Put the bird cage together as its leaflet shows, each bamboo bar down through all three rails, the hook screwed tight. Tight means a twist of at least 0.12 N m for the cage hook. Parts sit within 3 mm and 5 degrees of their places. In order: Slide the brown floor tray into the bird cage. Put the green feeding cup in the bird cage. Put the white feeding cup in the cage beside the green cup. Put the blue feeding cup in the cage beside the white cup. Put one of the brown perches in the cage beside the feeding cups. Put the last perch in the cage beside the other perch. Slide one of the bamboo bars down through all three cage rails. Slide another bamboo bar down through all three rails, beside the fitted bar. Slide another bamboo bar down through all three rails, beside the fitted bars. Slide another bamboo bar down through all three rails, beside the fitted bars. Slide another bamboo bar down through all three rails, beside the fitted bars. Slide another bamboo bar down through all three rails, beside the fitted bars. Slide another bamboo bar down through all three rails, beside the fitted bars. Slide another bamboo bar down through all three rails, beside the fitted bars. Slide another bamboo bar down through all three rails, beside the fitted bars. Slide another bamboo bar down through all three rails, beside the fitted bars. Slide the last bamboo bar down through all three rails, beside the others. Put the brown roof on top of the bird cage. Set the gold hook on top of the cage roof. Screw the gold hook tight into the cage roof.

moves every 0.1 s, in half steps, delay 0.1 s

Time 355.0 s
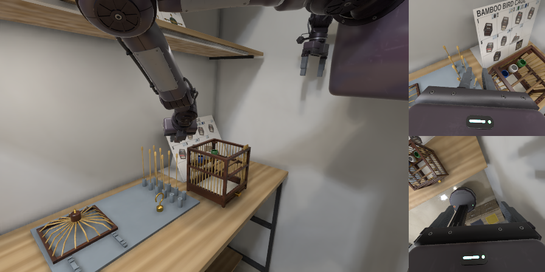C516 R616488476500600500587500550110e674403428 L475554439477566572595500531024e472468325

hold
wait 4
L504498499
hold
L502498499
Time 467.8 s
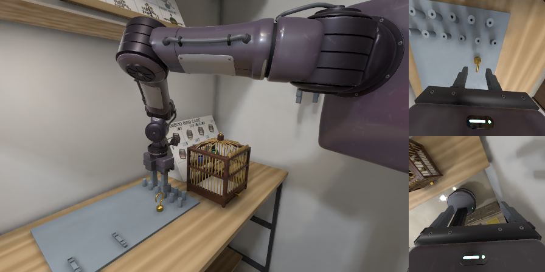C516 R616517476500600500587500550110e674432428 L463593413500600500579500439042e474484350

L503544497500506500500
L503556497500508500500
L503558497500506500500
L503552497501504502500
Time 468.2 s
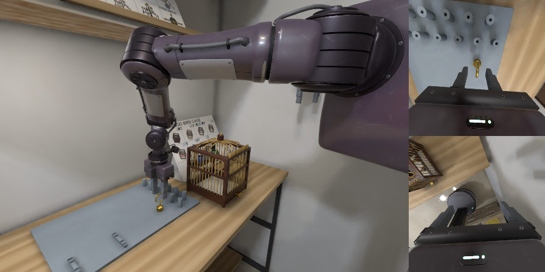C516 R616517476500600500587500550110e674432428 L464604413501600500577499436042e476491354

L502540499501502502500
L502528499
L502522499
L502516499
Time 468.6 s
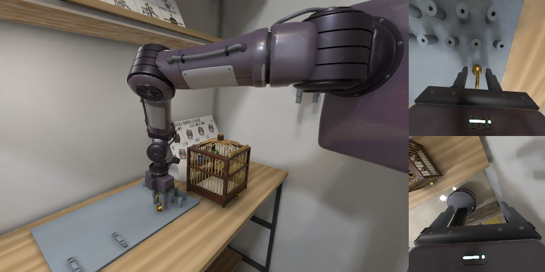C516 R616517476500600500587500550110e675432428 L464612413500600500576500435042e477495356

L503510497
hold
hold
L500498497500500500460
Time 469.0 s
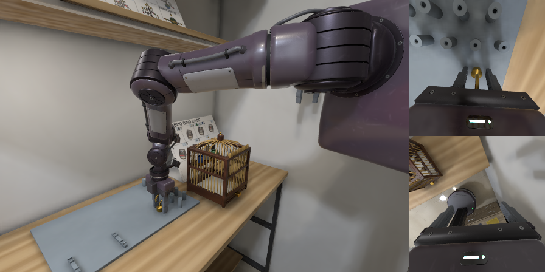C516 R616517476500600500587500550110e675432428 L464614413500600500576500435042e477496356

L500498497500500500460
L502498499500500500460
hold
L502498499500500500472
hold
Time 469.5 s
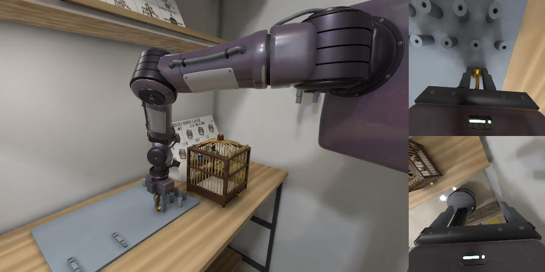C516 R616517476500600500587500550110e674432428 L464614413500600500576500435024e477496357

L502494499
L502476499
L500454497e493472495
L500438497e494458489
L502430499e493462488
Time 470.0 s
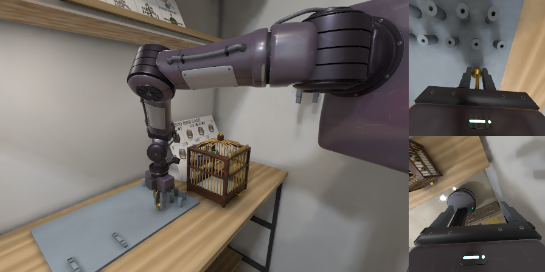C516 R616517476500600500587500550110e675432428 L464608413500600500576500435024e476490354

L503438497
L503452497
L502474499
hold
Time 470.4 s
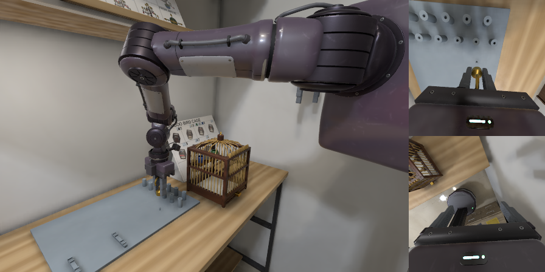C516 R616517476500600500587500550110e674431428 L464596413500600500576500435024e474485351

hold
hold
L512486506500494500500
L525474516500486500500
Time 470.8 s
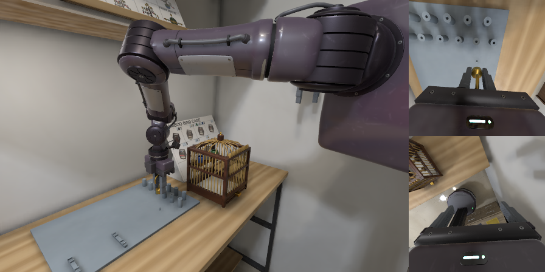C516 R616517476500600500587500550110e675431428 L464596413500600500576500436024e475485351

L541458529500478500500
L554446539500472500500
L561440544500468500500
L563438547500466500500e516480539
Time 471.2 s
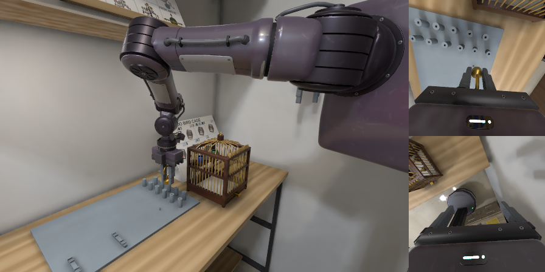C516 R616517476500600500587500550110e675431428 L474586420500600500587500451024e476482354

L563438547500464500500e518478542
L564438544500464500500
L564438544500464500500e526474548
L563436547499464498500e534462555
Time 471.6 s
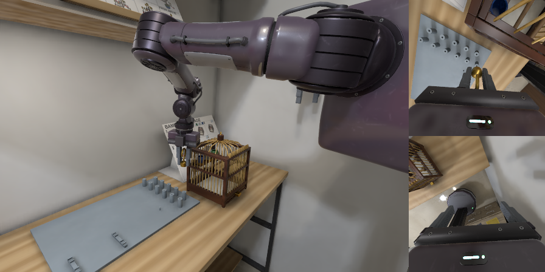C516 R616517476500600500587500550110e675432428 L488572431500600500597500476024e480476363

L563436547499466498500e540458555
L562438545500466500500e544452552
L562438545500464500500e551448551
L562438545500464500500e553454547
